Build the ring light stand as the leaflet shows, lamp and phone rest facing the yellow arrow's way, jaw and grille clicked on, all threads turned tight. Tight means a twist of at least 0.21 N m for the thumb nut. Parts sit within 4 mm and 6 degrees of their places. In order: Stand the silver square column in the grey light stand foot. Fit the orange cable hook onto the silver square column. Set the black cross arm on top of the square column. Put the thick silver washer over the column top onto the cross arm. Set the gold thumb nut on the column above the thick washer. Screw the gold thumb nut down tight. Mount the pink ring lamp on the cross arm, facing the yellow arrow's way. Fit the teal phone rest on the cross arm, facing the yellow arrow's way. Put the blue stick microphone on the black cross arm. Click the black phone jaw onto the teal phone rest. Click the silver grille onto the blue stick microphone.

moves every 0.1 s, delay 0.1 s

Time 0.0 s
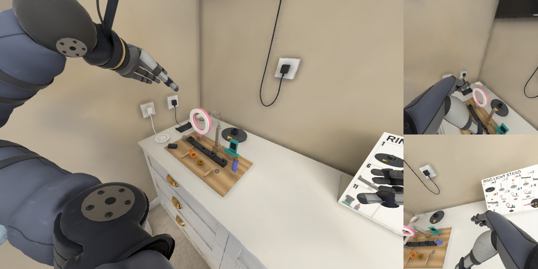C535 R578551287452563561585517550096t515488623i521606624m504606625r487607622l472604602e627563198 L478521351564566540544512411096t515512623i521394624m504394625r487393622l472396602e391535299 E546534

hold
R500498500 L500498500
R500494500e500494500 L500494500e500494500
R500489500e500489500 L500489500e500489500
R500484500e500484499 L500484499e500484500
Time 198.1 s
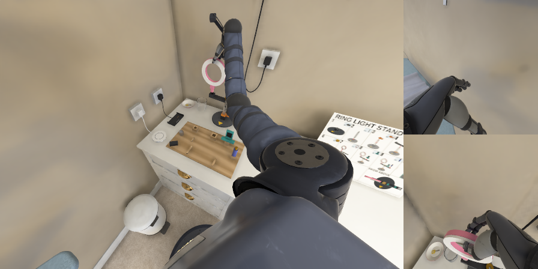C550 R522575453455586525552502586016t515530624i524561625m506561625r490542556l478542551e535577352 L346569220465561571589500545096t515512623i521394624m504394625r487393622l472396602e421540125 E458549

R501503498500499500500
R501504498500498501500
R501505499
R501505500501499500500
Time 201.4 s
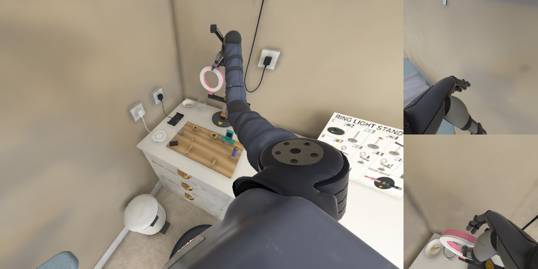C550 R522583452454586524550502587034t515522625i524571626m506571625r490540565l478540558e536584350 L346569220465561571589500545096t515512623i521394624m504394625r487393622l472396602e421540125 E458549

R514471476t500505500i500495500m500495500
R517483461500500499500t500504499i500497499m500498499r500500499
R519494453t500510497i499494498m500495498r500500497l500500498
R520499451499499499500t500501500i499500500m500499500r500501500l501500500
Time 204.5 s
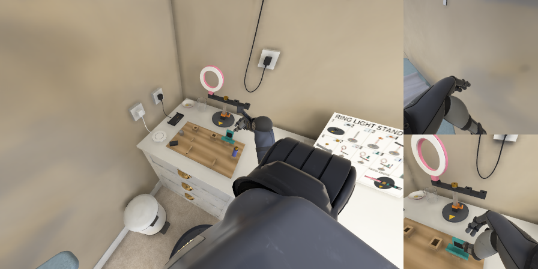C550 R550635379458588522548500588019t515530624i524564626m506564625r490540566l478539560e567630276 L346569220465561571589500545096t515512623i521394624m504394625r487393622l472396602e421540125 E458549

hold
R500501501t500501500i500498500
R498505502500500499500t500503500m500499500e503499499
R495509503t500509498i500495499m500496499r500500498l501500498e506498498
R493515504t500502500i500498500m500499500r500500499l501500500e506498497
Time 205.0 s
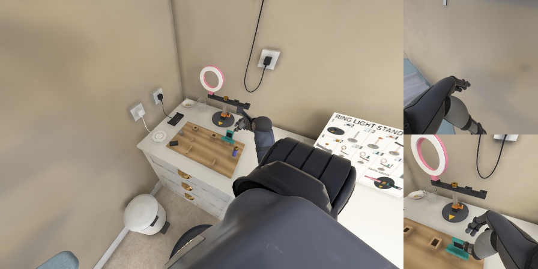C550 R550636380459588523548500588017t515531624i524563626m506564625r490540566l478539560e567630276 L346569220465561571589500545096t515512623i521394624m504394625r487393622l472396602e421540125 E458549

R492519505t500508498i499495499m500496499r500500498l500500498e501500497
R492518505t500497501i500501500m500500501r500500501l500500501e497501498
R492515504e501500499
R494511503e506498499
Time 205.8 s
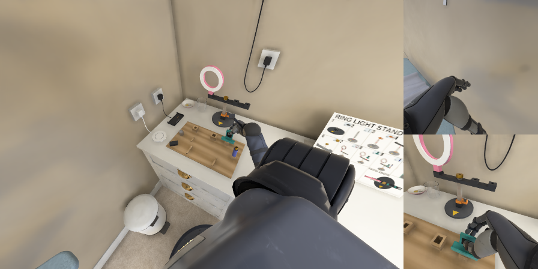C550 R545647383459588522548500588013t515533624i524561625m506561625r490540566l479539560e570629275 L346569220465561571589500545096t515512623i521394624m504394625r487393622l472396602e421540125 E458549

Rt500504500i500497500m500495500
Rt500505500i500496500
Ri500496500m500494500
Rt500504500i500495500m500494500
Ri500495500m500497500
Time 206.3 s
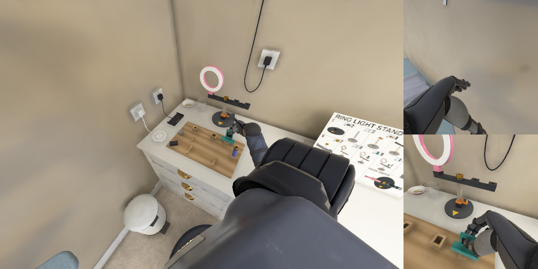C550 R545647383459588523548500588005t515537624i524558625m506557626r490540566l479539560e570629275 L346569220465561571589500545096t515512623i521394624m504394625r487393622l472396602e421540125 E458549

Rt499500500i500495500m500500499
Rt500506498i499498499m500496498
Rt501514495i499496497m499492496r500500498l500500498
Rt502521492i498493497m499489496r500500497l501500497
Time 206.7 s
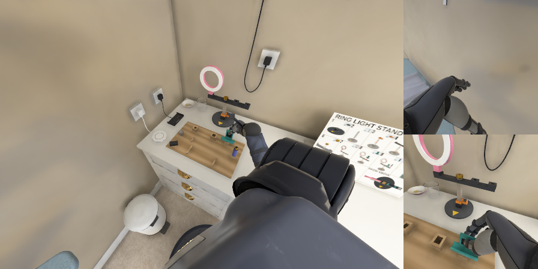C550 R545647383459588523548500588003t515536625i524554626m507555626r490540566l479539560e570629275 L346569220465561571589500545096t515512623i521394624m504394625r487393622l472396602e421540125 E458549

Rt502521491i498492496m499490495r500500497
Rt502520492i498491497r500500497l501501497
R500496500r500500497
R500491500r500500497l500500498
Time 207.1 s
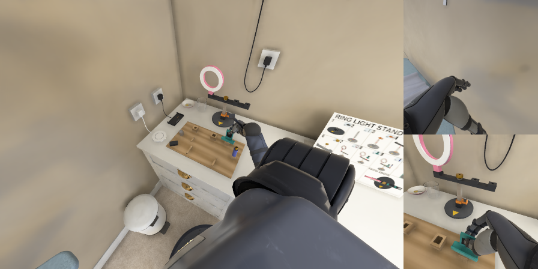C550 R545647383459588523548500588001t515539624i523555625m507554626r490540563l479539557e570629275 L346569220465561571589500545096t515512623i521394624m504394625r487393622l472396602e421540125 E458549

R500485500r500500497l500500498
R500481500
R500483500r500501497l500501498
R500488500
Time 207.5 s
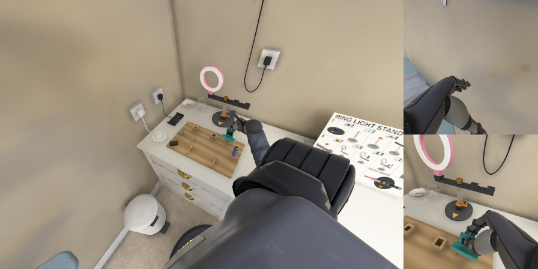C550 R545641383459588523548500588001t515538624i523554625m507554625r490540559l479540554e571629277 L346569220465561571589500545096t515512623i521394624m504394625r487393622l472396602e421540125 E458549

hold
Rr500501499l500501499
hold
hold
R501493502r499501499l500501499
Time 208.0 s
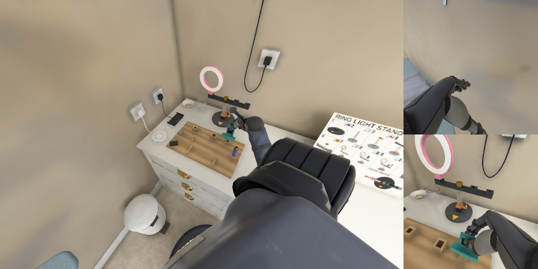C550 R545638383459588523548500588001t515538624i523555625m507554625r490541557l478541552e571629278 L346569220465561571589500545096t515512623i521394624m504394625r487393622l472396602e421540125 E458549

R501484504
R502471509500500499500
R504460514
R505453517e511487540
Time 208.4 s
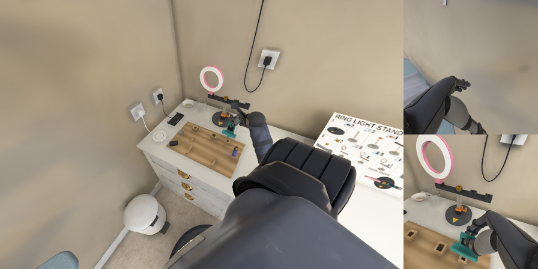C550 R545631385459589523548499588001t515538624i523555625m507554625r490542556l478542551e573628284 L346569220465561571589500545096t515512623i521394624m504394625r487393622l472396602e421540125 E458549

R505450518500500499500e511483544
R506450520e509480546
R506452522500500499500e507476546
R507456528e506473544
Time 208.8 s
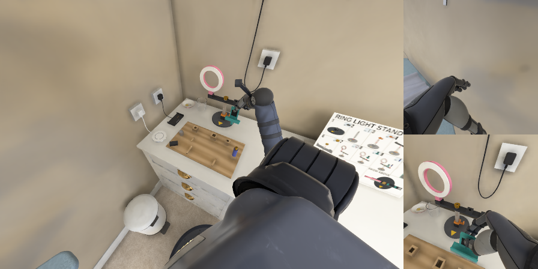C550 R548610393460589523548499588001t515538624i523555625m507554625r490542556l478542551e577620303 L346569220465561571589500545096t515512623i521394624m504394625r487393622l472396602e421540125 E458549

R509463535501500499500e506471541
R512478544
R514492550
R514499552501500499500
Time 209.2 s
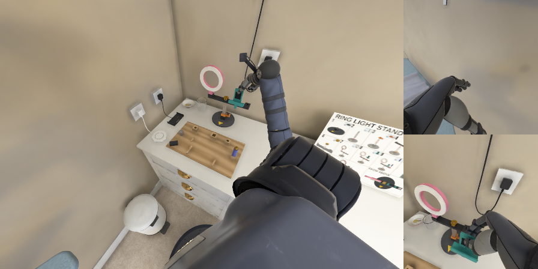C550 R552594409462589523548498588001t515538624i523555625m507554625r490542556l478542551e579608321 L346569220465561571589500545096t515512623i521394624m504394625r487393622l472396602e421540125 E458549

R514501550
R511506540
R507511528
R503514515
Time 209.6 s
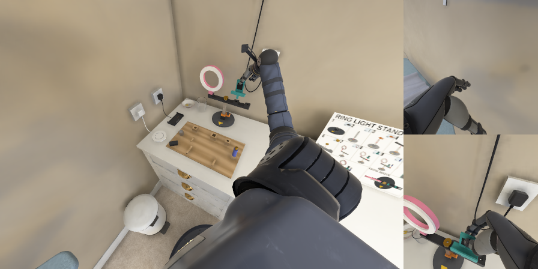C550 R558595430462590523547498588001t515538624i523555625m507554625r490542556l478542551e578598331 L346569220465561571589500545096t515512623i521394624m504394625r487393622l472396602e421540125 E458549

R500515504
R499511499
hold
R500500500
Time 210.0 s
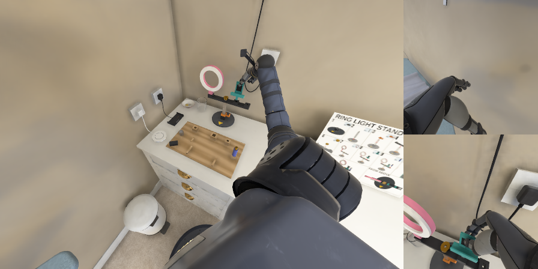C550 R559600433462590524548497588001t515538624i523555625m507554625r490542556l478542551e577599331 L346569220465561571589500545096t515512623i521394624m504394625r487393622l472396602e421540125 E458549

hold
hold
R500502500
R500504500
R500505500500500499500
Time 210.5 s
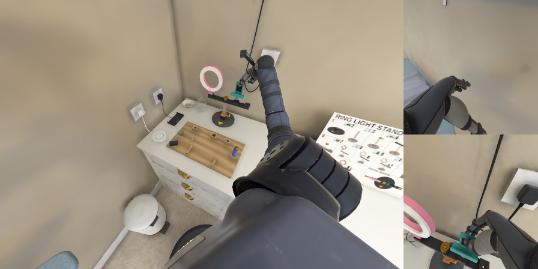C550 R559601434462590524548497588001t515538624i523555625m507554625r490542556l478542551e577599331 L346569220465561571589500545096t515512623i521394624m504394625r487393622l472396602e421540125 E458549

R499505500
R499506499
R500506499
R500505500
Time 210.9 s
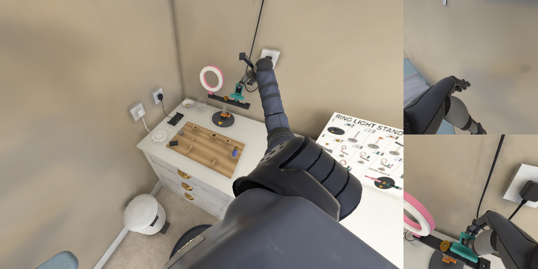C550 R559603433463590524548496588001t515538624i523555625m507554625r490542556l478542551e577600330 L346569220465561571589500545096t515512623i521394624m504394625r487393622l472396602e421540125 E458549

R500505500
R500505500
R501505500
R500505500
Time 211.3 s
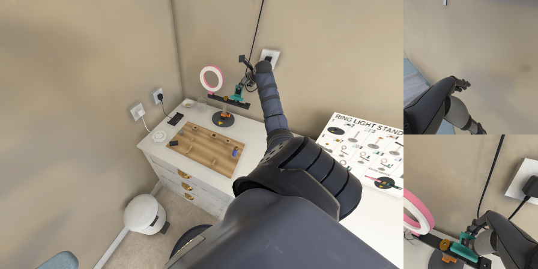C550 R559606434463590524548496588001t515538624i523555625m507554625r490542556l478542551e576601330 L346569220465561571589500545096t515512623i521394624m504394625r487393622l472396602e421540125 E458549

R500505500
R500506499
R500506499
R500505500
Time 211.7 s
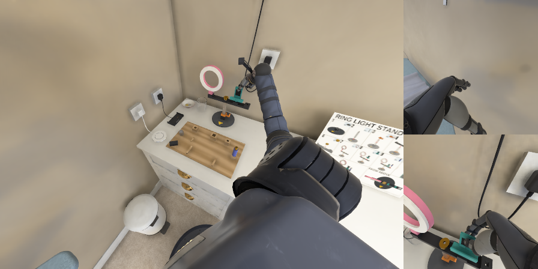C550 R559608433463590524548496588001t515538624i523555625m507554625r490542556l478542551e576602329 L346569220465561571589500545096t515512623i521394624m504394625r487393622l472396602e421540125 E458549

R501505500
R501505500
hold
hold
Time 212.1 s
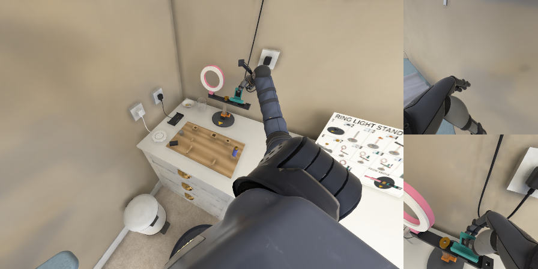C550 R559610434463590524548496588001t516538624i523555625m507554625r490542556l478542551e576603329 L346569220465561571589500545096t515512623i521394624m504394625r487393622l472396602e421540125 E458549

R499504501
hold
R500501501
R499501501
R499501501
hold
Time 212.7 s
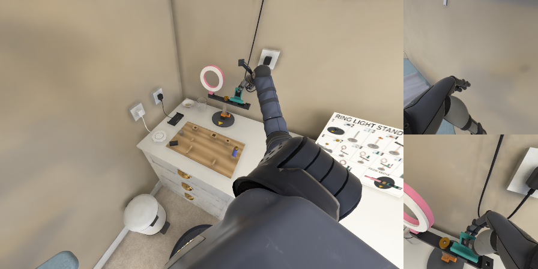C550 R559609434463590524548496588001t516538624i523555625m507554625r490542556l478542551e576603329 L346569220465561571589500545096t515512623i521394624m504394625r487393622l472396602e421540125 E458549

hold
Ri498491496m499491496r500501500
hold
hold
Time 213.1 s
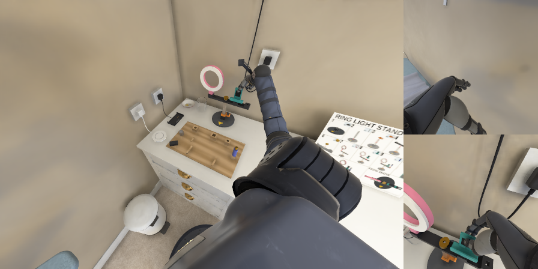C550 R559609434463590524548496588001t516538624i523555625m507554625r490542556l478542551e576603329 L346569220465561571589500545096t515512623i521394624m504394625r487393622l472396602e421540125 E458549

hold
R499502500t501512496i499495498m499494498
Rt500502500i500499500m500499500
Rt500499500i500501500m500501500
Rt500498500i500502500m500503500
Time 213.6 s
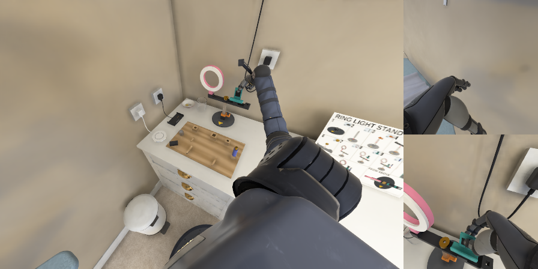C550 R559609434463590524548496588003t516537625i524555625m507554626r490543556l478542551e576603329 L346569220465561571589500545096t515512623i521394624m504394625r487393622l472396602e421540125 E458549

Rt500497499i500504499m500504499
Rt500494500i500507500m500508500r500499501l500499501
R500499500m500507500r500500503l501498505
Rt500497500i500503501m500504500r500499504l500499503
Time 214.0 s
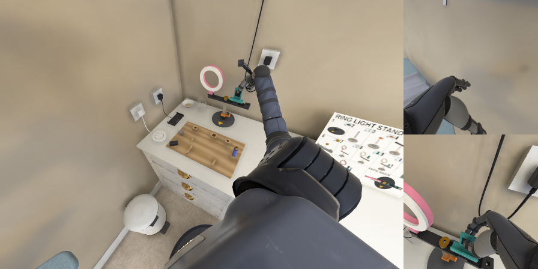C550 R559610433463590524548496588010t515534624i523559625m507559625r490543556l478542551e576603328 L346569220465561571589500545096t515512623i521394624m504394625r487393622l472396602e421540125 E458549

Rm499501500r500498507l501498505
Rl500500503
R501497500r500499505
R502491499r500500502l500500502
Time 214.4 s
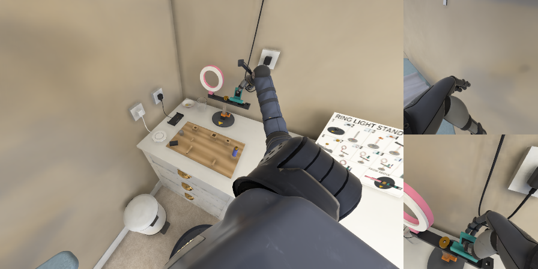C550 R559610434463590524548496588017t516531624i523563626m506563626r490540563l478540557e576603328 L346569220465561571589500545096t515512623i521394624m504394625r487393622l472396602e421540125 E458549

R503483495t499493501i500507500m500506500r500500502
R505472489t499489501i500511500m500510500
R504469479500498501500t500490500
R502480464500492503500l501500501
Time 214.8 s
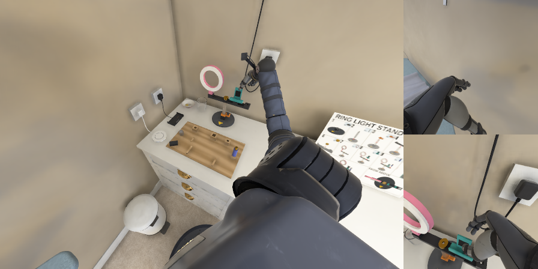C550 R560600430463590524548496588032t515523625i523571626m506571626r490540566l478540559e578601329 L346569220465561571589500545096t515512623i521394624m504394625r487393622l472396602e421540125 E458549

R501492453500487504500
R501498449500485504500l501499501
R501503449500485504500
R500511450499487504500
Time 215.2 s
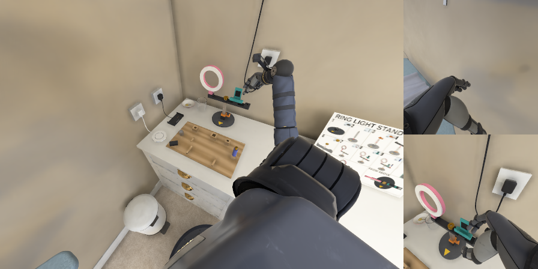C550 R560596409454587517531497595038t515520624i523573626m506573626r490540566l479539560e581607319 L346568220465561571589500545096t515512623i521394624m504394625r487393622l472396602e421540125 E458549

R500519451499490503500
R500527454499493502500
R500532457499496502500
R500534458499498501500
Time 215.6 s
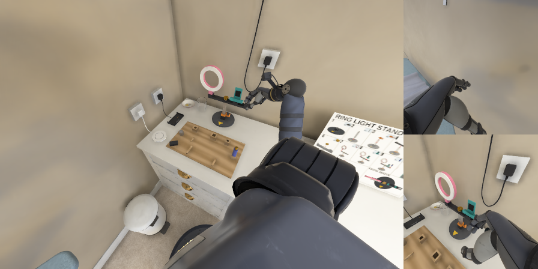C550 R560605388449585511518498598038t515520624i523573626m506573626r490540566l479539560e580618303 L346569220465561571589500545096t515512623i521394624m504394625r487393622l472396602e421540125 E458549

R499535459
R499536460499498500500
R499536461
R500536461500499501500
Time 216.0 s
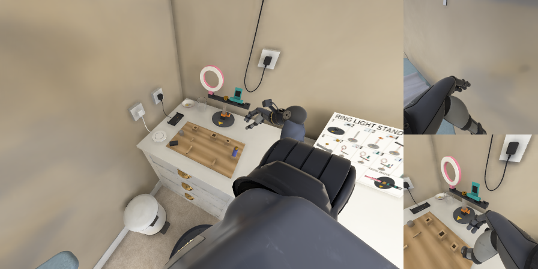C550 R560621370449585509516499599038t515520624i523573626m506573626r490540566l479539560e574627281 L346569220465561571589500545096t515512623i521394624m504394625r487393622l472396602e421540125 E458549

R499536464500499501500
R496536469
R494532478
R492523490
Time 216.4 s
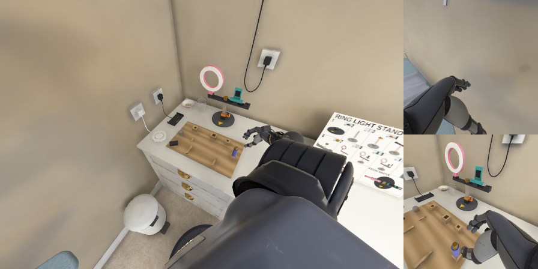C550 R559637355448585509516499599038t515520624i523573626m506573626r490540566l479539560e565630258 L346569220465561571589500545096t515512623i521394624m504394625r487393622l472396602e421540125 E458549

R493514499e498498492
hold
R500501500
hold
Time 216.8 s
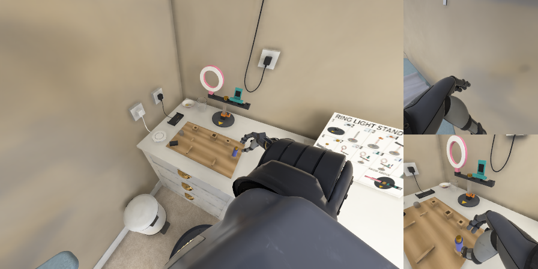C550 R557642354448585509515499599038t515520624i523573626m506573626r490540566l479539560e562629253 L346569220465561571589500545096t515512623i521394624m504394625r487393622l472396602e421540125 E458549

hold
hold
hold
hold
R498504501t500502500i500498500m500498500e503499499
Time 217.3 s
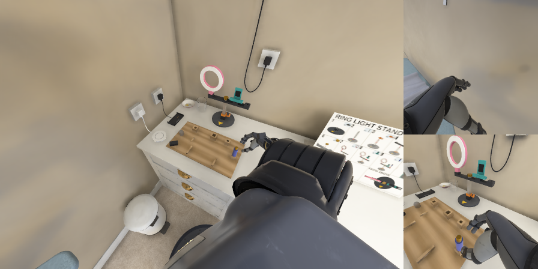C550 R556642354448585509516499599038t515520624i523573626m506573626r490540566l479539560e562629253 L346569220465561571589500545096t515512623i521394624m504394625r487393622l472396602e422540125 E458549

R494509502500499500500t500507499i500496499m500496499r500500499l500500499e504498497
R491514502t500503500i500497500m500498500l500501500e506497494
R489517502t500506499i500496499m500497499l500500499e507495493
R490516502t500499500i501500500m501500500l500500501e509495493
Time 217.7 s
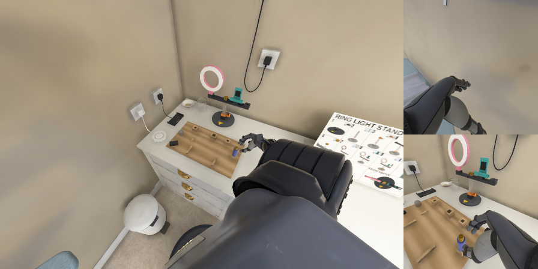C550 R554646354448585508515499599031t515524624i523570625m506570625r490540566l479539559e564628251 L346569220465561571589500545096t515512623i521394624m504394625r487393622l472396602e421540125 E458549

R492514501i500501500e511494495
R494511501m500501500e509496496
R495508501e505497498
R497505500e503498499
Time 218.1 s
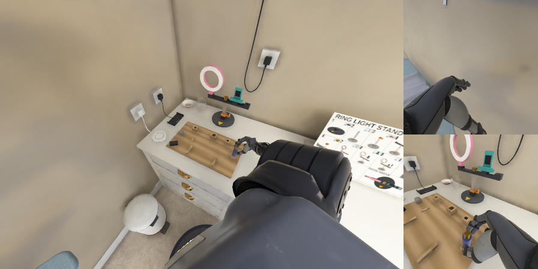C550 R550652355448585508515499599031t515524624i524570625m507570625r490540566l479539560e568626249 L346568220465561571589500545096t515512623i521394624m504394625r487393622l472396602e421540125 E458549

hold
hold
Rt500503500i500497500m500496500
Rt500504500i500496500
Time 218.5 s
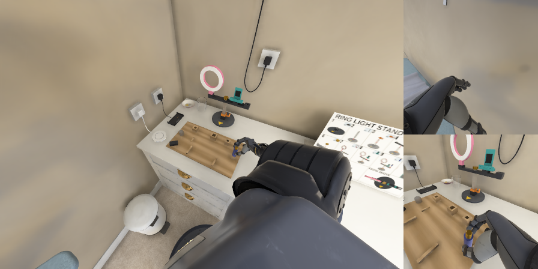C550 R549653355448585508515499599032t515523624i523570625m506570625r490540566l479539560e569625248 L346569220465561571589500545096t515512623i521394624m504394625r487393622l472396602e421540125 E458549

Ri500496500m500496500
Rt500503500i500496500m500496500
Rt500503500i500496500m500496500
Ri500496500m500496500
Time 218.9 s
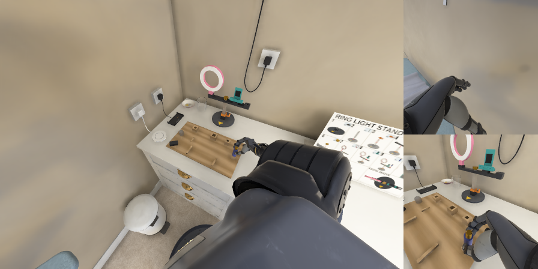C550 R549653355448585508515499599022t515528624i523565625m506565625r490540566l479539560e569625248 L346569220465561571589500545096t515512623i521394624m504394625r487393622l472396602e421540125 E458549

Rt500498500i500495500m500495500
Rt500501500i500499500m500499500
Rt500509498i500498499m500498499r500500499l500500499
Rt501518495i499495498m500495497r500500497l501500497
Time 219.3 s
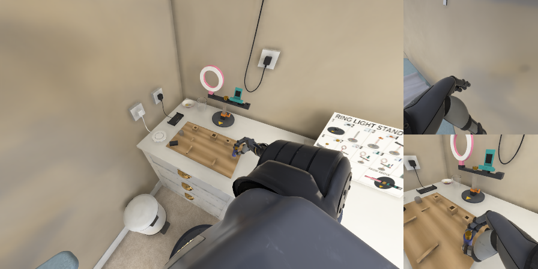C550 R549653355448585508515499599020t515527624i524562626m506562626r490540566l479539560e569625248 L346569220465561571589500545096t515512623i521394624m504394625r487393622l472396602e421540125 E458549

R500500500t502520494i499492497m499492496
R500496500i498491497m499491496r500500497l501501497
R500491500i498490497m499490496r500500497l501500497e511496501
R500485500l500500498e521491501
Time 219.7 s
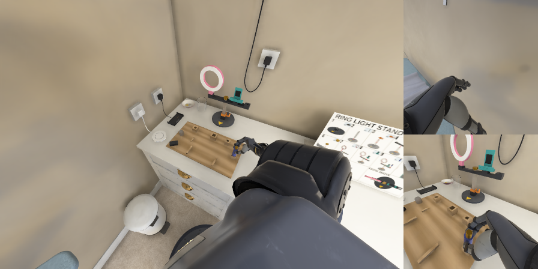C550 R549652355448585508515499599017t515530624i523562625m506562625r490540562l479540556e569625248 L346569220465561571589500545096t515512623i521394624m504394625r487393622l472396602e421540125 E458549

R500480500t502518494r500500497l500500498e524489502
R501483500m500492497l500500498e520491502
R500489500r500501497l500501498e514493502
Re508496501
